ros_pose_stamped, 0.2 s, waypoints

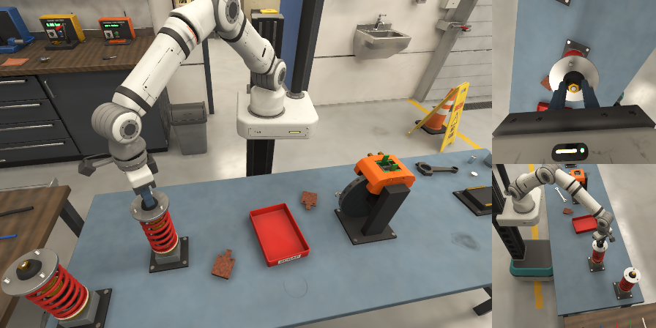R 602 -354 1040, 1 0 -100, -82 -57 0, 27. Base. Camera 1017 -105 1528, -74 1 -67, 1 100 1
pose: {position: {x: 0.6017, y: -0.3543, z: 1.0395}, orientation: {x: -0.887, y: 0.462, z: -0.003, w: 0.000}}
gripper: {position: 0.0272}
base: {forward: 0.0000, left: 0.0000, turn_left: 0.000}

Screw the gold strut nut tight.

pose: {position: {x: 0.6017, y: -0.3546, z: 1.0394}, orientation: {x: -0.887, y: 0.461, z: -0.002, w: 0.001}}
gripper: {position: 0.0008}
base: {forward: 0.0002, left: 0.0000, turn_left: 0.000}
